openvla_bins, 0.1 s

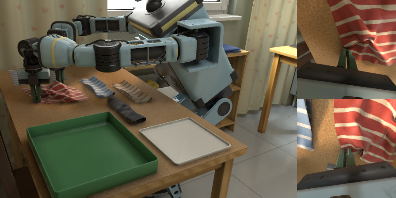R -404 -75 1360, -4 92 40, -49 33 -81, 6. L -445 1 1181, -4 92 39, 98 -4 19, 6. Base. Camera 506, 5 -92 -40

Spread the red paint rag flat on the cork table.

129 128 128 128 129 128 19 128 128 128 128 127 128 19 128 128 128
